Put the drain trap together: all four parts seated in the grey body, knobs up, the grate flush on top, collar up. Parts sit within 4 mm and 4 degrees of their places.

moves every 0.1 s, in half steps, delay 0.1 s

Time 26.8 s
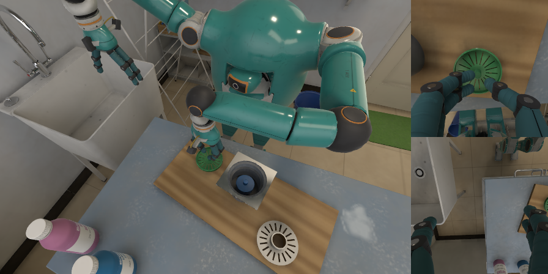C555 R421595378500600501592500461126t500425646i512574647m488574647e415547451 L488640332500600500416500555014t500516646i512485647m488485646e559584309

L502532500m500497500
L502530500
L502524500
L500516500
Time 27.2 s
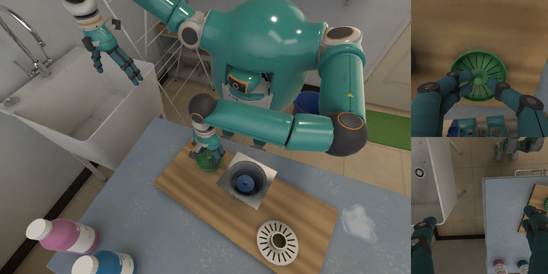C555 R421595378500600501592500461126t500425646i512574647m488574647e415547451 L489647331500600500416500554021t500520646i512481647m488482647e560588309

hold
hold
hold
Lt500495500i500505500m500505500
hold
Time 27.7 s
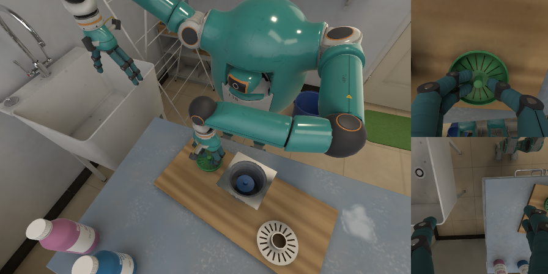C555 R421595378500600501592500461126t500425646i512574647m488574647e415547451 L489648331500600500416500554021t500520646i512481647m488482647e560589309

Lt500495500i500505500m500505500
Lt500495500i500506500m500505500
Lt500495500i500505500m500505500
Lt500495500i500506500m500505500
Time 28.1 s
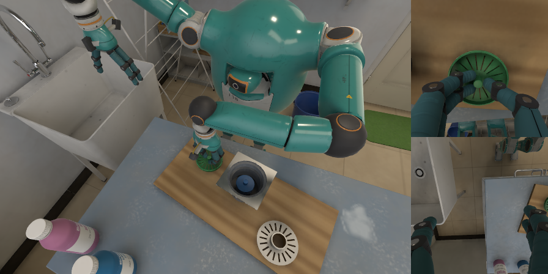C555 R421595378500600501592500461126t500425646i512574647m488574647e415547451 L489648331500600500416500554007t500513646i512488647m488488647e560589309

Li500506500m500505500
Lt500498499i500502499m500501499
Lt500495498i500504498m500503499
Lt500494497m500503498
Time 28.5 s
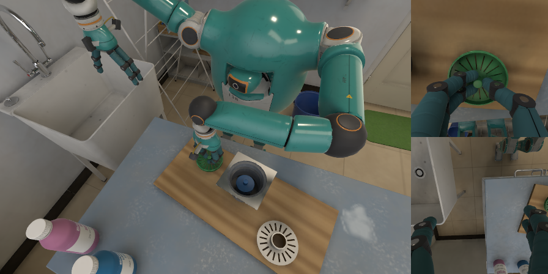C555 R421595378500600501592500461126t500425646i512574647m488574647e415547451 L489648331500600500416500554005t500512646i512490648m488490647e560589309

L500492500i500505498
L502474498m500504499
L504454496
L510436491
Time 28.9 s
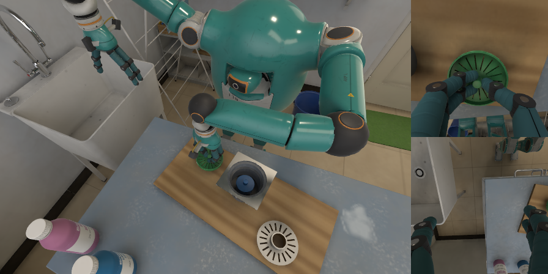C555 R421595378500600501592500461126t500425646i512574647m488574647e415547451 L489644331500600500416500554004t500511645i512490647m488490647e560587309

L515420483
L525416477
L536426464
L551450449
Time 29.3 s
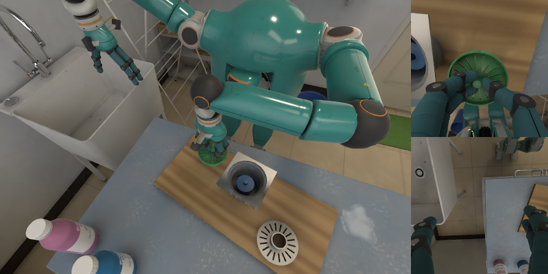C555 R421595378500600501592500461126t500425646i512574647m488574647e415547451 L493627327500600500416500555003t500511645i512490647m488490647e564579308

L565474438
L569492434
L565504438
L555508447
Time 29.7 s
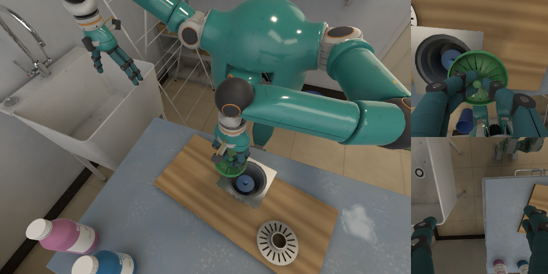C555 R421595378500600501592500461126t500425646i512574647m488574647e415548451 L507623314500600500416500555003t500511645i512490647m488490647e578576306

L542508458
L532506466
L521504479
L510502491
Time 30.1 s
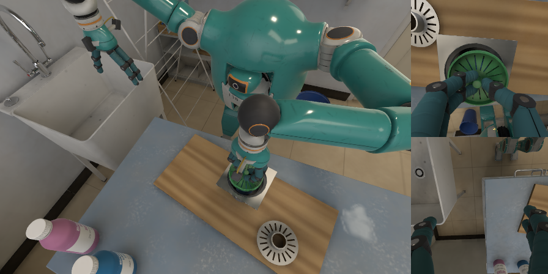C555 R421595378500600500592500461126t500425646i512574647m488574647e415548451 L515624306500600500416500555003t500511645i512490647m488490647e588578305

hold
hold
L498508502498500494500
L496516504496500492500
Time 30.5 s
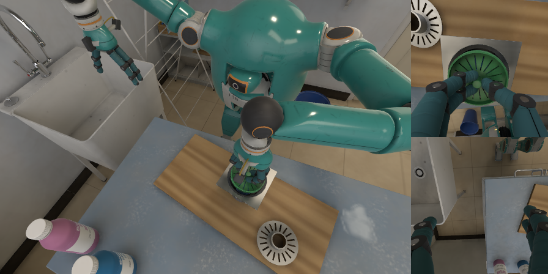C555 R421595378500600501592500461126t500425646i512574647m488574647e415547451 L516625305501600500416501555003t500511645i512490647m488490647e589578305

L496520502496500494500
L500520502
L500520500
L500520500
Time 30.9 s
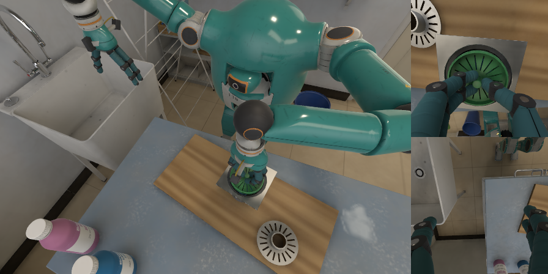C555 R421595378500600501592500461126t500425646i512574647m488574647e415547451 L516629306504600498416505555003t500511645i512490647m488490647e587579305

L500520500
L500520500
L500516500
L500512500
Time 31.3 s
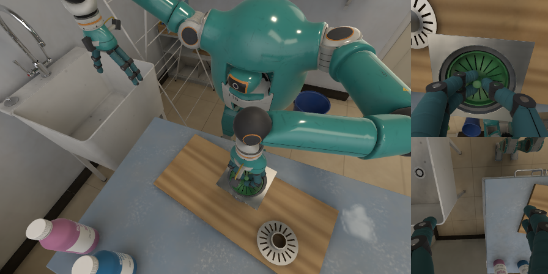C555 R421595378500600501592500461126t500425646i512574647m488574647e415547451 L516633305504600498416505555003t500511645i512490647m488490647e588582305

L500506500
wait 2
Lt500497499i500503499m500502499
Lt500504500i500496500m500495500
Lt500513501i500488500m500487500
Lt500515500i500485499m500485499
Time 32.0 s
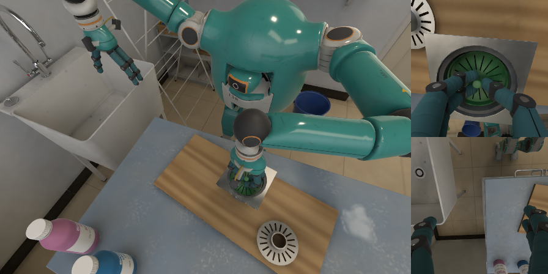C555 R421595378500600501592500461126t500425646i512574647m488574647e415547451 L516634306504600498416504555004t500511645i512490647m488490647e588582305

Lt500515500i500487499
L500502500t500512500i500493500m500493500
Lt500509500m500497500
hold
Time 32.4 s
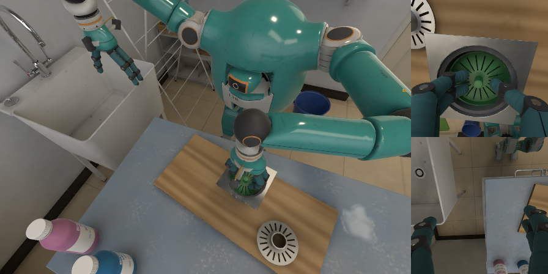C555 R421595378500600501592500461126t500425646i512574647m488574647e415547451 L516634305504600498416504555033t500525645i512476646m488476646e588582305

L500490500
L500468500t500503501e498478502
L507456484t500498501e506472504
L522462457t500496501e520480503
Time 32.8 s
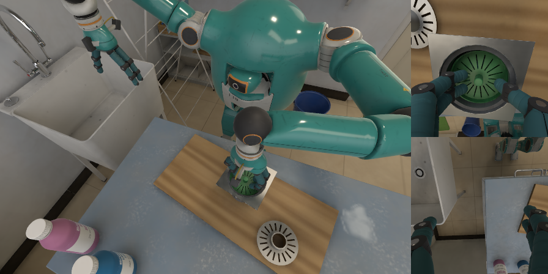C555 R421595378500600501592500461126t500425646i512574647m488574647e415547451 L516630305504600498416504555040t500531645i512475647m488475646e588579305

L534478430502500502500t500495500e530492502
L543492412
L549498401500500502500
L549506401500500502500
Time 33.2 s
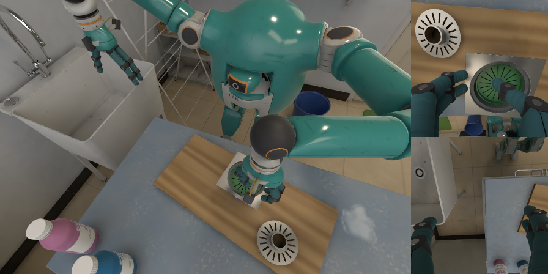C555 R421595378500600500592500461126t500425646i512574647m488574647e415547451 L522625292503600499416503554035t500527646i512475647m488475646e593578305

L545518409500500502500
L538538424500500502500
L529550442500500502500
L520552461500500502500
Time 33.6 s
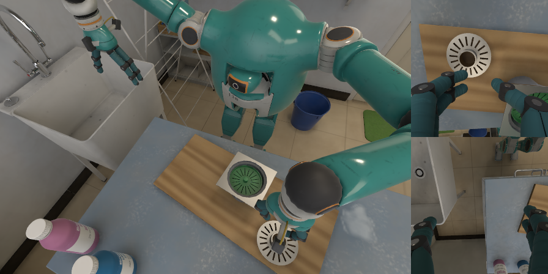C555 R421595378500600501592500461126t500425646i512574647m488574647e415547451 L532630273501600500416501555035t500527646i512475647m488475646e598581305

L511538477
L506518492
hold
hold
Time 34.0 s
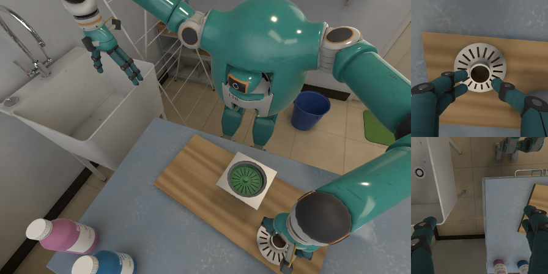C555 R421595378500600501592500461126t500425646i512574647m488574647e415547451 L535637267500600500416500555035t500527646i512475647m488475646e598585305

L498516500t500508500i500492500m500492500
L496530498
L496538498
L496534500
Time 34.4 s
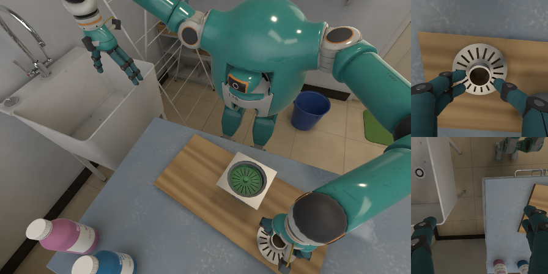C555 R421595378500600501592500461126t500425646i512574647m488574647e415547451 L534641267500600500416500554045t500532646i512470647m488470646e598586305

L498526500
L500514500
L500506500
hold
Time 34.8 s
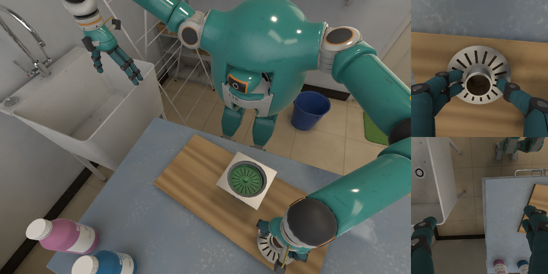C555 R421595378500600501592500461126t500425646i512574647m488574647e415547451 L534646267500600500416500554050t500534646i512467647m488467646e598589305

hold
hold
Lt500495500i500505500m500505500
hold
Lt500495500i500505500
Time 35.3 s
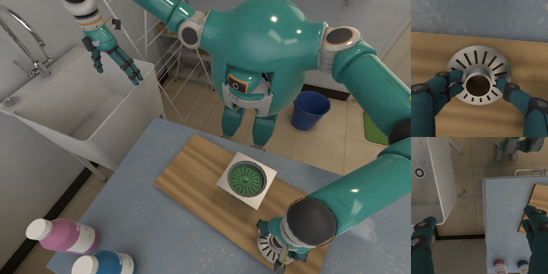C555 R421595378500600501592500461126t500425646i512574647m488574647e415547451 L534647267500600500416500554045t500531646i512470647m488470646e598589305

Lt500495500i500506500m500505500
Lt500495500i500506500m500504500
Lt500495500i500506500m500504500
Lt500499500i500501500m500504500
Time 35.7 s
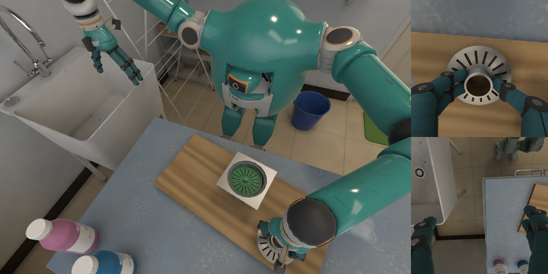C555 R421595378500600501592500461126t500425646i512574647m488574647e415547451 L534646267500600500416500554036t500527646i512474647m488474646e598589305

Lt500497499i500503499m500502500
L500500500t500492498i500506498m500504499
Lt500488496i500510497m500507498
L500490500
L500472500t500488497m500508498
L500446500t500489497i500510498
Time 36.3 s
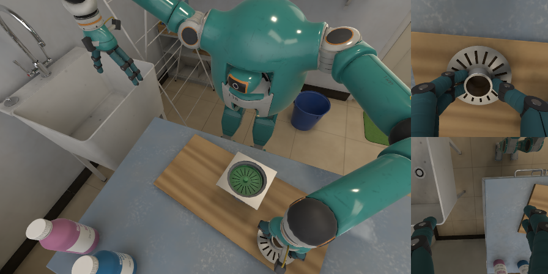C555 R421595378500600501592500461126t500425646i512574647m488574647e415547451 L534644267500600500416500555033t500525645i512475647m488474646e598588305

L500424500
L495414512
L484416533
L473438558
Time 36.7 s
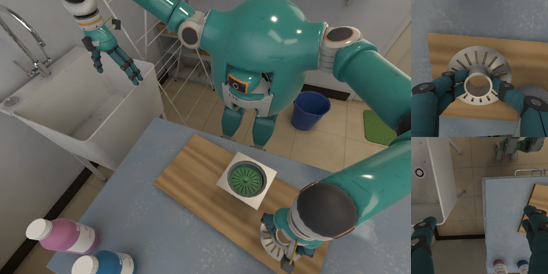C555 R421595378500600501592500461126t500425646i512574647m488574647e415547451 L533627270500600500416500555033t500525645i512475647m488474646e597580306

L462470582
L457494596e492490500
L453500597e486490501
L459498588
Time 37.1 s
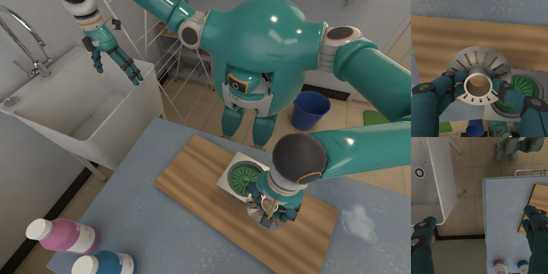C555 R421595378500600501592500461126t500425646i512574647m488574647e415547451 L525623287500600499416501555033t500525645i512475647m488474646e596578306

L464500578
L471500562
L479500547
L486498531
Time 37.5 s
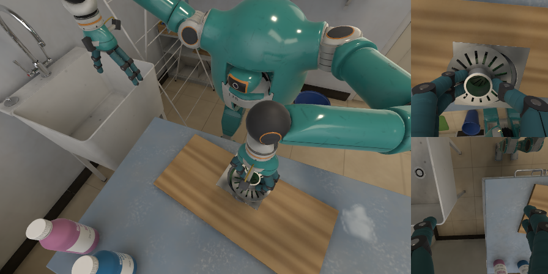C555 R421595378500600501592500461126t500425646i512574647m488574647e415547451 L518623302501600500416501555033t500525645i512475647m488474646e591577306

L493498514500500502500
hold
L502500498
hold
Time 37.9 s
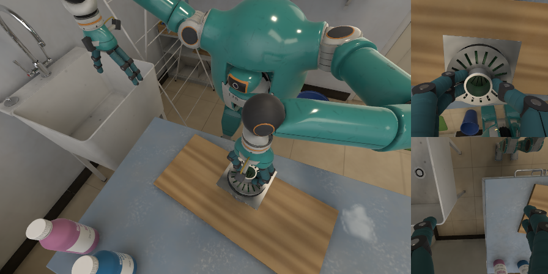C555 R421595378500600501592500461126t500425646i512574647m488574647e415547451 L516623305500600500416500555033t500525645i512475647m488474646e590577305

hold
L496506500
L494512502498500498500
L496514502
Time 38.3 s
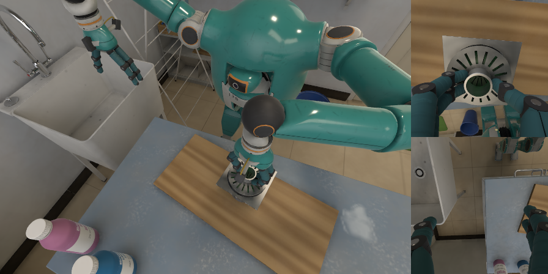C555 R421595378500600501592500461126t500425646i512574647m488574647e415547451 L516624305500600500416500555033t500525645i512475647m488474646e590577305

L500512502
L502510500
L502508500
L500508500
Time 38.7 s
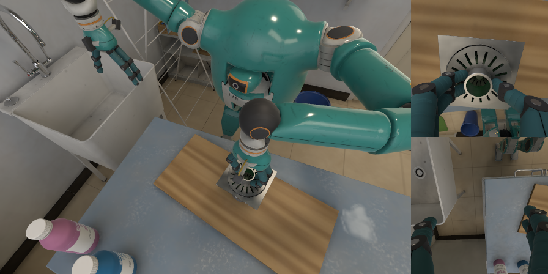C555 R421595378500600501592500461126t500425646i512574647m488574647e415547451 L516627305501600499416501555033t500525645i512475647m488474646e590579305

L500506500
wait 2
L500502500t500495499i500505499m500504499
Lt500499500i500501500m500500501
Lt500502500i500498500m500498500
Lt500503500i500497500m500497500
Lt500504500i500496500m500496500
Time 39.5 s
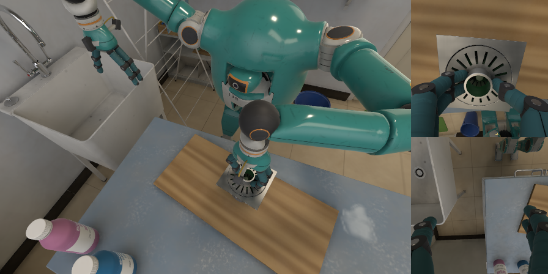C555 R421595378500600501592500461126t500425646i512574647m488574647e415547451 L516628305501600499416501555036t500526646i512474647m488473647e590579305

Lt500506500i500494500m500494500
Lm500497500
Lt500503500m500498500
hold
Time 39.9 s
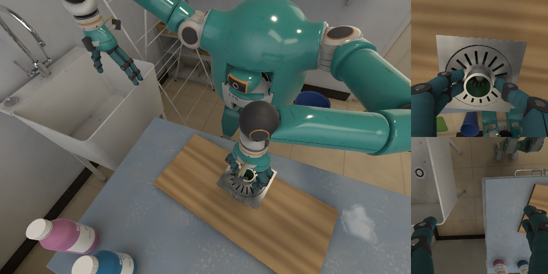C555 R421595378500600501592500461126t500425646i512574647m488574647e415547451 L516628305501600499416501555048t500533646i512468647m488468647e590579305

hold
L500488500i500500499
L500468500
L502448504
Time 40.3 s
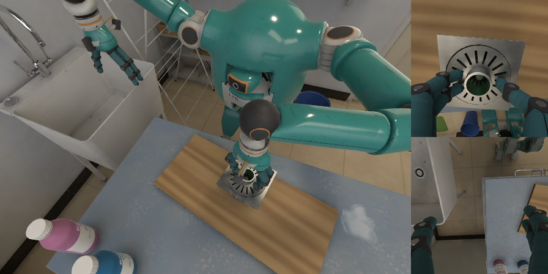C555 R421595378500600501592500461126t500425646i512574647m488574647e415547451 L516625305501600499416501555048t500533646i512468647m488468647e589577305

L507432516
L514430535
L523442557
L530460568
